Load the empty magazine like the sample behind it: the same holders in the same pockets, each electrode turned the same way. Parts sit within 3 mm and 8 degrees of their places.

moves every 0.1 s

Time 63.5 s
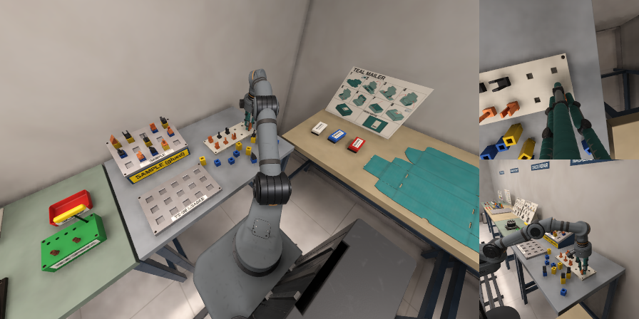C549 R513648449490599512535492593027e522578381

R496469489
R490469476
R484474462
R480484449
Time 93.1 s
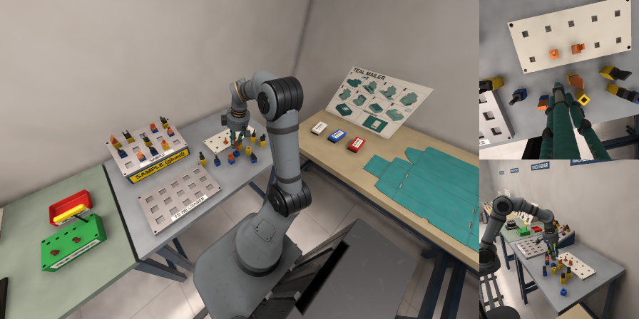C549 R494640399490599511534493594026e523547340

hold
hold
hold
R500506499
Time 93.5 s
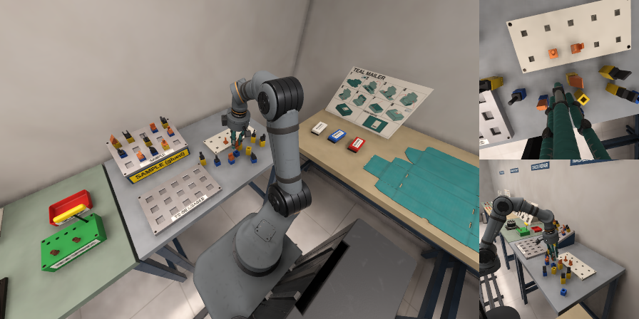C549 R494641399490599511534493594026e523547340

R500512499500501500500
R500513500
R500511500
R500508500
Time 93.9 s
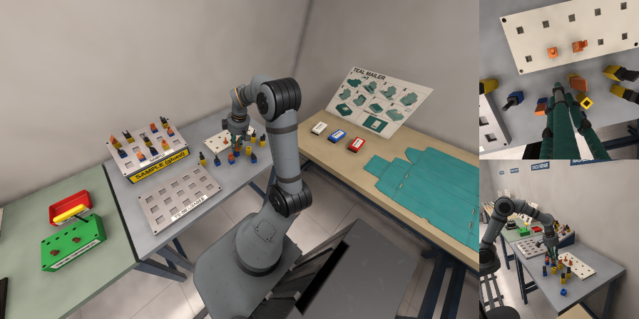C549 R494646399491599511534493594026e522548342

R500506500
R500505500
R500505500
R500505500
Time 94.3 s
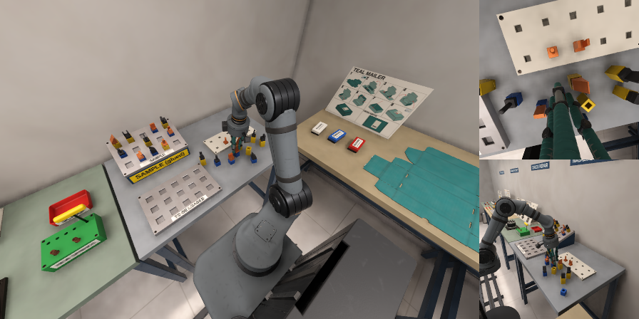C549 R494649399491599511534493594026e522549343

R500505500
hold
R500501499
hold
hold
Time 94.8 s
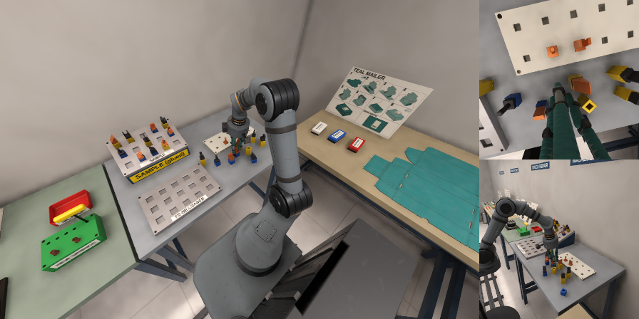C549 R494650399491599511534493594026e522549343

R500501500500500500511
hold
hold
hold
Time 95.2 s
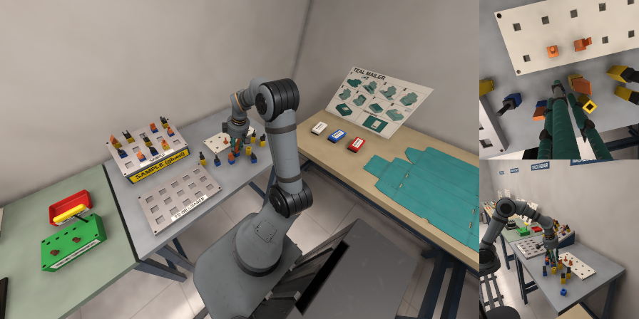C549 R494650399491599511534493594038e522549343

R500494500
R500485500
R499475501
R498465503
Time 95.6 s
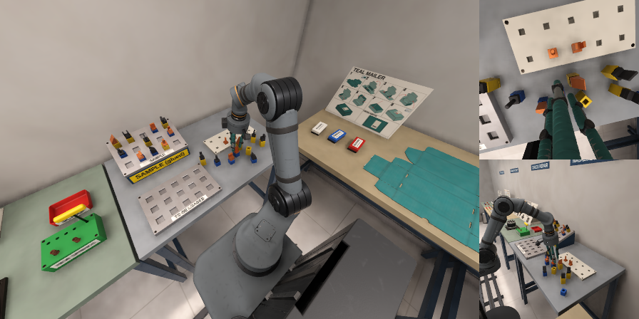C549 R494642400490599511534492594038e522547341

R493463509
R487471517
R480483527
R474496536
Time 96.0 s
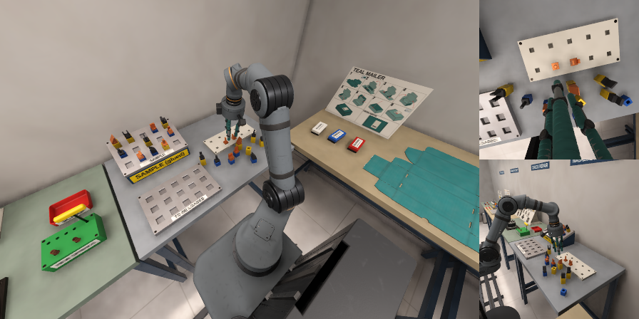C549 R487630409490599511534493594038e518548345

R474509536e477522535
R480521528
R488525518
R494522509501501500500
